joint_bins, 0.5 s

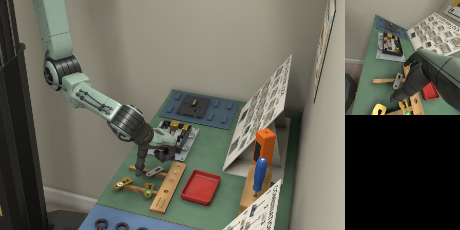R joints 41 5 90 39 -99 -85, 448 -149 51, -5 8 -100, 63 77 4, 72, tips 19 -5 149, 20 118 150, 8 53 89, -13 49 80. Torso joints 817. Base. Camera 631 -1249 899, -10 85 -52, 99 14 4

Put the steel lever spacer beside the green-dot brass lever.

128 126 130 128 130 131 176 128 127 128 127 127 128 128 128 128 128 128 128 128 128 128 128
